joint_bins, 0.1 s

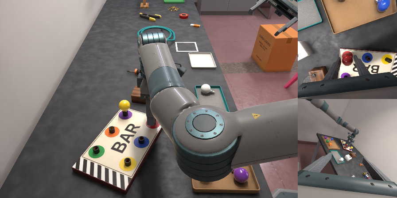R joints 41 29 -13 101 -74 84 -68, 603 -106 253, 0 97 -26, 91 11 41, 128. L joints 69 61 -68 92 -100 93 70, 609 463 59, 0 0 -100, -65 76 0, 53. Torso joints 664. Camera 151 827 603, 62 -47 -63, -61 -79 -1

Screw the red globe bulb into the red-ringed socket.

128 128 128 128 128 128 128 255 126 128 131 128 127 129 169 105 128
